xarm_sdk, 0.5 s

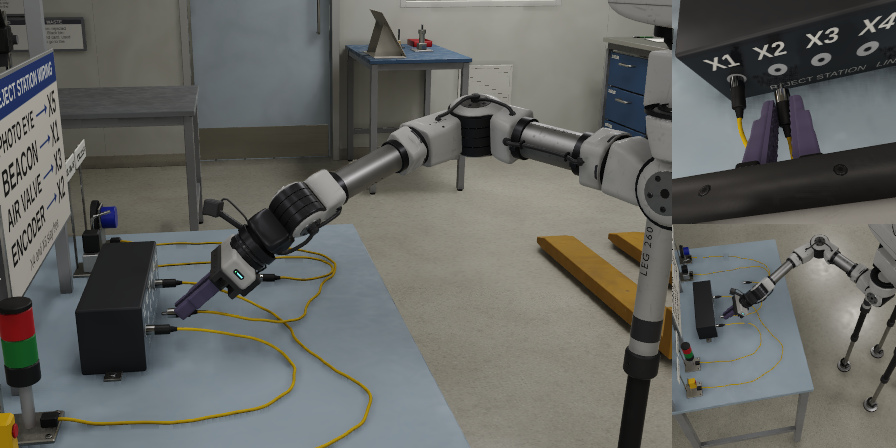R 871 -325 63, 74 -21 -64, -27 -96 0, 13. Base. Camera 1118 792 549, -39 -87 -30, -91 41 0
arm.set_servo_cartesian([871.0, -325.5, 63.1, -179.8, -50.0, -16.1])
arm.set_gripper_position(97)
base.move(0.0, 0.0, 0.0)

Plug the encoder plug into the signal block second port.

arm.set_servo_cartesian([878.1, -327.4, 60.1, -179.8, -50.0, -16.1])
arm.set_gripper_position(0)
